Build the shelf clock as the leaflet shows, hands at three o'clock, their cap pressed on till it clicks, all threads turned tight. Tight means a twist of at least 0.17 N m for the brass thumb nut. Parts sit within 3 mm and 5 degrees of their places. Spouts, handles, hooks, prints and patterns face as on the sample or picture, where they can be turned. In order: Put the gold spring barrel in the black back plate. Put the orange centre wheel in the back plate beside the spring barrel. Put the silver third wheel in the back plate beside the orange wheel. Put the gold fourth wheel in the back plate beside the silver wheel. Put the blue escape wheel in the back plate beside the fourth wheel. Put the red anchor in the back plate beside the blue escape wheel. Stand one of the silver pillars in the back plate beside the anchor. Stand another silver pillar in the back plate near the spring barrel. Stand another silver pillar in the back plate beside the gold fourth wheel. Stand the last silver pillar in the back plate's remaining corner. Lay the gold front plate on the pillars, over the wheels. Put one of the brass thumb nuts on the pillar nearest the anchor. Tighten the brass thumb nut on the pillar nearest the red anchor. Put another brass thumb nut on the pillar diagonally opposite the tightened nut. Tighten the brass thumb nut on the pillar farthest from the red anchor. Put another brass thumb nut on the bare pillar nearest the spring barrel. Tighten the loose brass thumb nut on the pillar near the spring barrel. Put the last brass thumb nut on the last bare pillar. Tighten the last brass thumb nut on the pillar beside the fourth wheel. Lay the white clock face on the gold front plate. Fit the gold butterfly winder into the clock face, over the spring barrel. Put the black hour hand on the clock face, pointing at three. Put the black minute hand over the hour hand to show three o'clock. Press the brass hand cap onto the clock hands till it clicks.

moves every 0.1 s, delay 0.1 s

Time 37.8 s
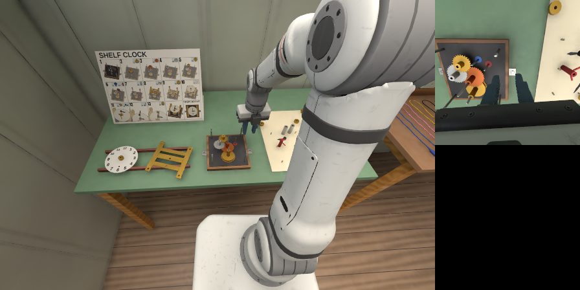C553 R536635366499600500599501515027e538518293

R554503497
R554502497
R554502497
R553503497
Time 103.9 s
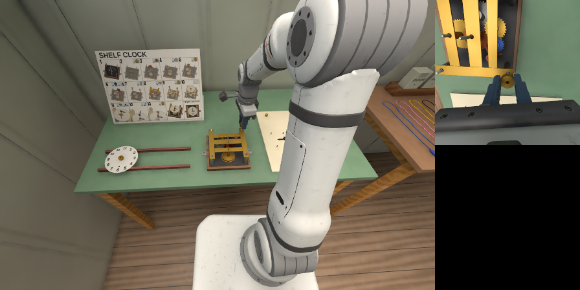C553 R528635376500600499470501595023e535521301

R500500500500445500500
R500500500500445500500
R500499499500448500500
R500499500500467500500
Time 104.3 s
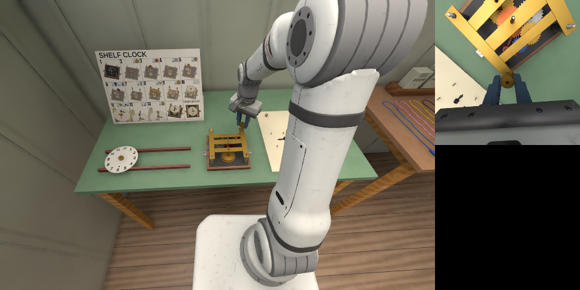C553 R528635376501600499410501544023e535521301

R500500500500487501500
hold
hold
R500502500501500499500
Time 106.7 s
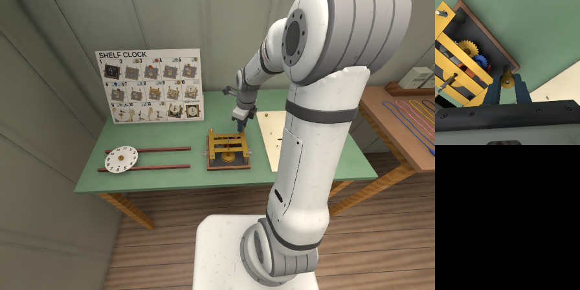C553 R528640376501600499562500578023e535522304

R500501499501557500500
R500501499500557500500
R500501499500558500500
R500501499501558500500
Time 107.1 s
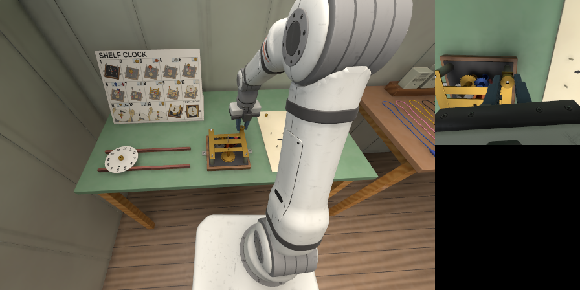C553 R528640376501600500600499507023e535522304

R500501499501557500500
R500501499500557500500
R500501499500557501500
R500501499501557501500
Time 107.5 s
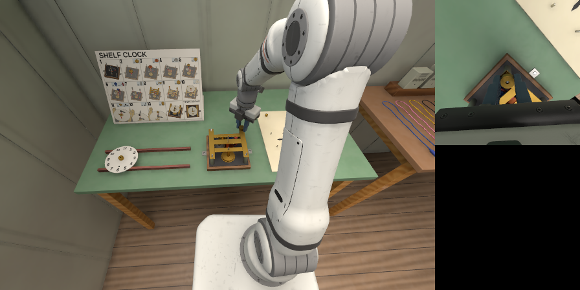C553 R528640376501600500572499431023e535522304

R500501499501558501500
R500501499500558501500
R500501499500557501500
R500501499501557500500
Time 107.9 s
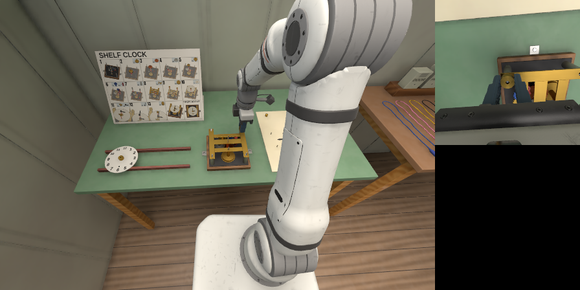C553 R528640376501600500497500400022e535522304

R500501500501557500500
R500501500501557501500
R500501500501558501500
R500501500501554500500
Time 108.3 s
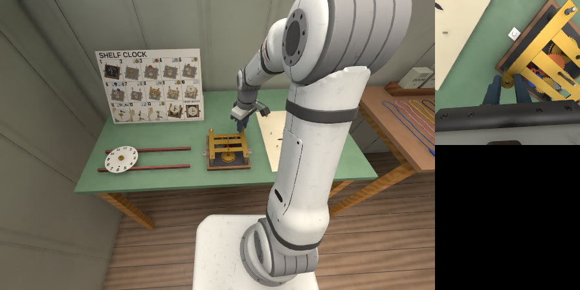C553 R528640376501600500424500434022e535522304

R500501500500534500500
R500501500500513500500
hold
hold
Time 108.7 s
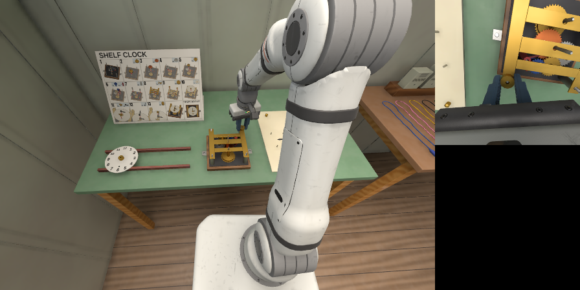C553 R528640376501600500405501470022e535522304

R500501500500500500510
R500501500500500500508
hold
hold
R500499499500496500500
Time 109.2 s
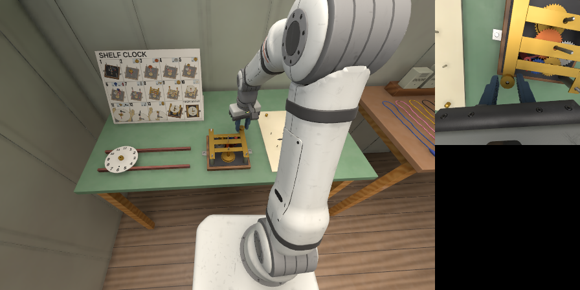C553 R528640376501600500405501470030e535522304

R500499499500477500500
R500500500500456499500
R500500500500446499500
R500500500500443500500
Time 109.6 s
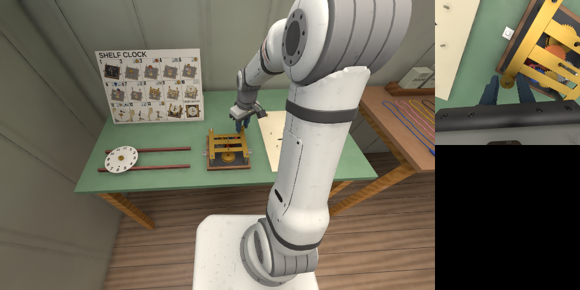C553 R528640375501600500426501433030e535522304

R500499500499443500500
R500500500499443500500
R500500500500443500500
R500500500500443500500
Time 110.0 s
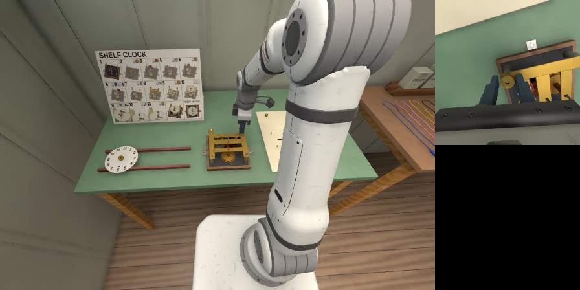C553 R528640375501600500500500400030e535522304

R500499500500443499500
R500500500499443499500
R500500499499443499500
R500500500499443500500
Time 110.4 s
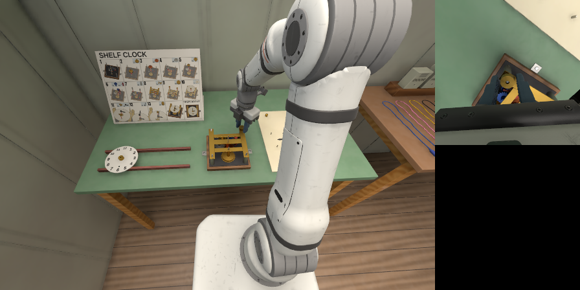C553 R528640375501600500574499433030e535522304

R500500500500443500500
R500500500500443500500
R500500500499443499500
R500499500499443499500
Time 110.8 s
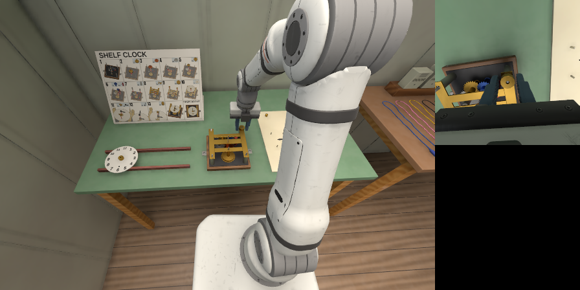C553 R528640375501600500600499510030e535522304

R500500500500443500500
R500500499500443500500
R500500500500443499500
R500500500499443499500
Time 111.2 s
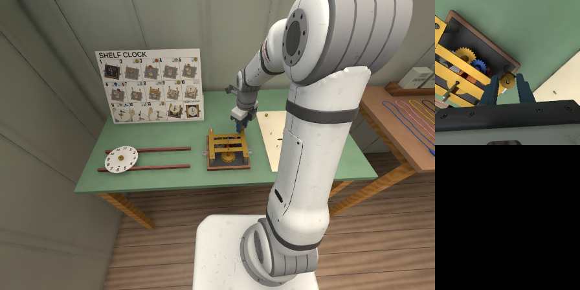C553 R528640375501600500559499581030e535522304

R500499500499443500500
R500500500499443500500
R500500500500443500500
R500500500500443500500
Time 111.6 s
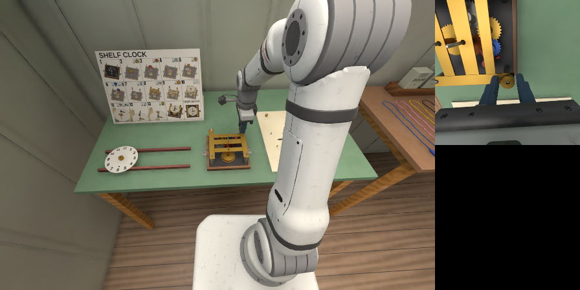C553 R528640375501600500480501598030e535522304

R500499500500443499500
R500500500500443499500
R500500500500443500500
R501500500499447500500
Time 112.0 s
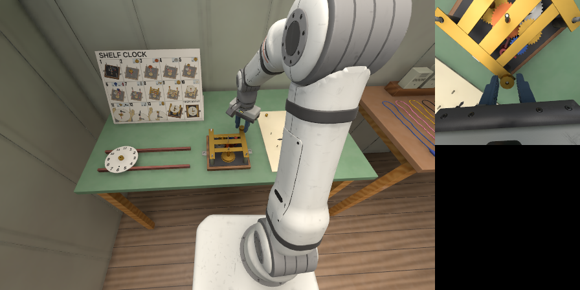C553 R528640376501600500414501551030e535522304

R500499500500466500500
R500500500500487500500
R500500499
R500500500500500500492
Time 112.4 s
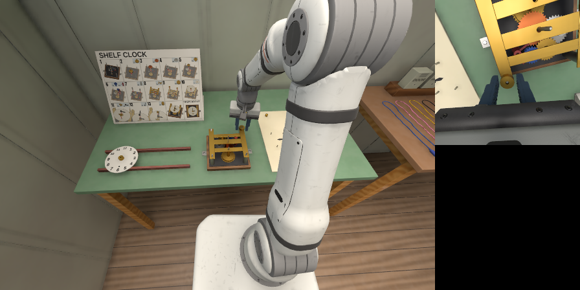C553 R528640376501600500401501512030e535522304

hold
hold
hold
R500500500500501500492
hold
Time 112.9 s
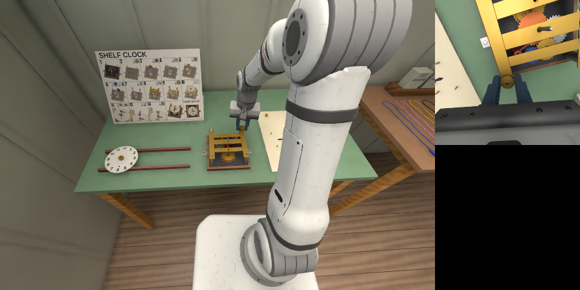C553 R528640376501600500401501512024e535522304

R500500500500504500500
R500500500500523500500
R500500500500544500500
R500500500500554500500
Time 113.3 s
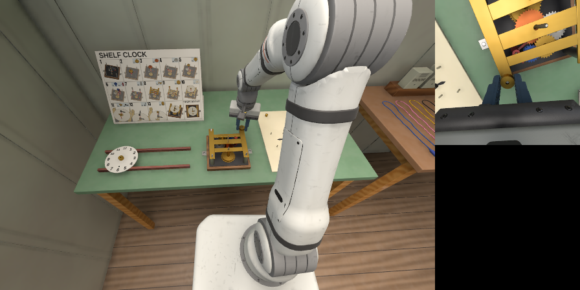C553 R528640376501600500403501526023e535522304

R500500500501556500500
R500500500501557501500
R500500500501557501500
R500500500501557501500
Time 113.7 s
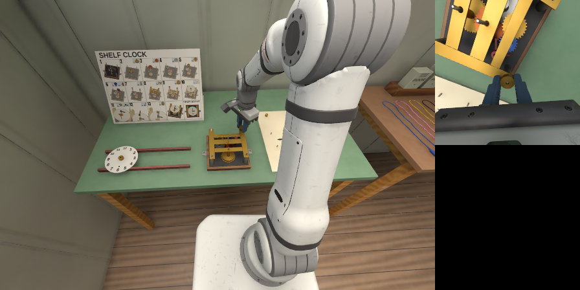C553 R528640376501600500452501588023e535522304

R500500500501557500500
R500500500501558500500
R500500500501557500500
R500500499501557500500
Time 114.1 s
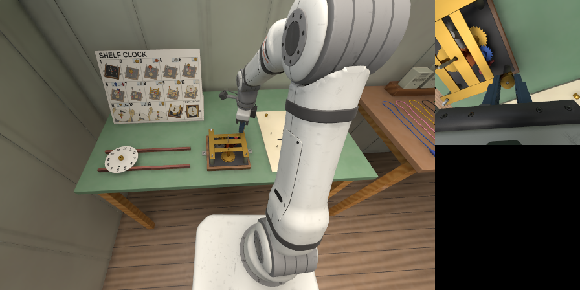C553 R528640376501600499534500594023e535522304

R500499499501557500500
R500499499501557500500
R500499499501557500500
R500499499501557500500
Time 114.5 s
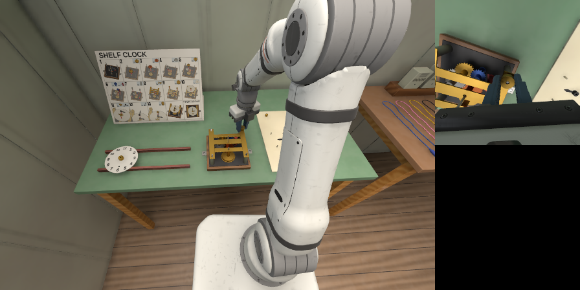C553 R528640375501600500592499538023e535522304

R500499499501557500500
R500499499501557500500
R500499499500557501500
R500499499500557501500
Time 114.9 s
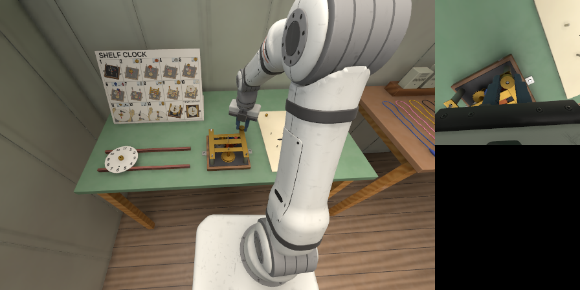C553 R528640375502600500590499457023e535522304

R500499499501557501500
R500499499501557500500
R500499499501557500500
R500499499501557501500
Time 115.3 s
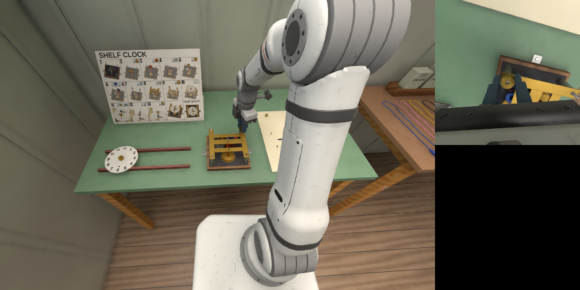C553 R528640375501600499528499404023e535522304

R500499500501557501500
R500499500501557500500
R500499500501557500500
R500499500501557500500
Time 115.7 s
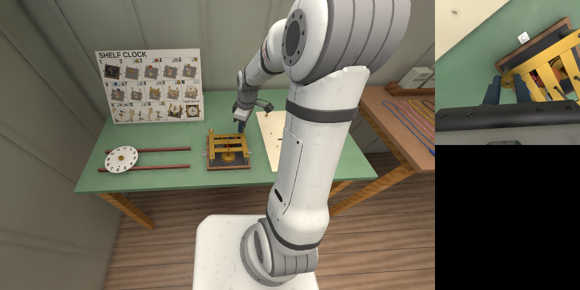C553 R528640375501600499448500415023e535522304

R500499500501553500500
R500499500501534500500
R500499500501513500500
hold
